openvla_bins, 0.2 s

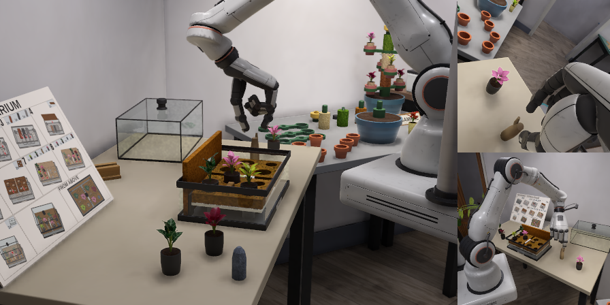R 72 -77 1599, 3 95 31, 96 -11 25, 9, tips 21 39 177, 30 95 178, 8 44 113, -13 48 94, -28 49 85. Base. Camera 526, 0 -95 -30

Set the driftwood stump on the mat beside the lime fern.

128 133 129 128 136 130 17 128 128 128 128 128 128 128 128 127 128 128 128 128 128 128 128 128 128
